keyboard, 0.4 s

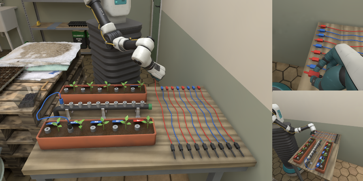R 116 485 919, -8 83 55, 99 13 -6, 1, tips 15 35 124, 16 57 125, 7 45 63, -10 42 57, -22 41 51. Base. Camera 586, 1 53 85, 100 -1 0

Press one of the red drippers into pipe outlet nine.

> a12 r88 s19 k3 e13 l1 x1 thumb 3 10 -6 index 3 -10 -7 ring -1 1 -1
